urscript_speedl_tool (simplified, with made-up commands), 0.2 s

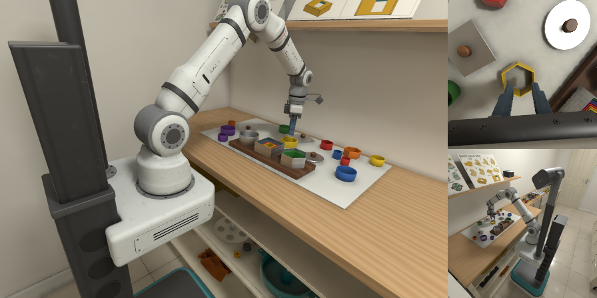R 309 353 951, 0 100 -1, -23 -1 -97, 30. Base. Camera 433, 2 43 90, 100 -4 0

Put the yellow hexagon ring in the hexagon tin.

speedl(in_tool([-0.004, -0.032, 0.065, 0.00, -0.01, 0.09]), a=5)
rq_move(185)
set_base([0.000, 0.000, 0.00])
